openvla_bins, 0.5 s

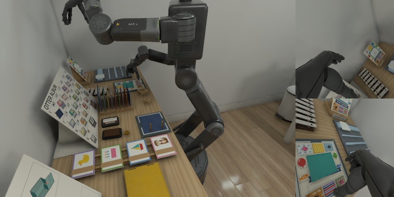R -109 -162 1303, 7 82 58, -82 -29 50, 59, tips 15 -4 124, 15 97 126, 6 43 74, -10 40 66, -21 39 60. L -380 -420 967, 4 81 59, 98 7 -16, 96, tips 15 12 123, 21 -106 124, 4 -106 125, -13 -107 122, -28 -104 102. Base. Camera 1419, -5 -84 -54

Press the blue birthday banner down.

125 127 139 129 162 162 158 128 128 128 128 128 128 128 128 128 128 128 128 128 128 128 128 128 128 128 128 128 255 128 128 128 128 128 128 128 128 128 128 128 128 128 128 128 128 128 128
